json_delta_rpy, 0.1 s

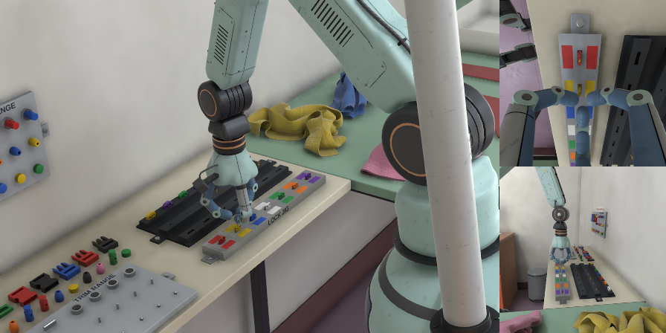R 371 -177 41, 0 0 -100, 69 -72 0, 13, tips 0 -14 133, 13 7 133, -12 7 132. Base. Camera -176 1067 855, 34 -82 -46, -94 -34 -7

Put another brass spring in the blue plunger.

{"arm": {"position": {"x": 11.9, "y": -9.1, "z": 0.9}}}
